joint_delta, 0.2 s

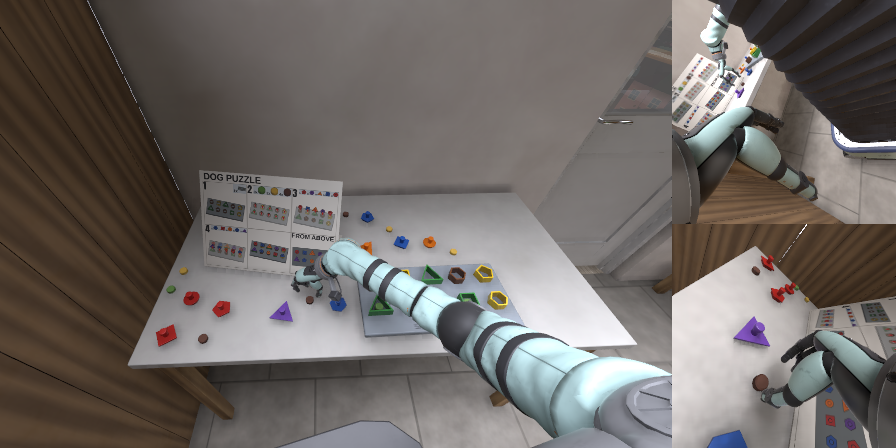R joints 38 16 -37 61 71 -59 -21, 511 -57 808, 0 0 -100, 51 86 0, 30, tips 12 10 105, 13 69 105, 5 36 62. L joints -53 15 18 121 93 -81 -64, 68 331 814, 0 0 -100, -62 79 0, 81, tips 13 10 103, 18 -89 104, 3 -90 105. Torso joints 352. Base. Head -15 43. Camera 88 -20 1487, 69 -19 -70, -25 -97 1

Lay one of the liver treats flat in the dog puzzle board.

R499501501501501500498501t500500500i500500500m500500499 B500500500
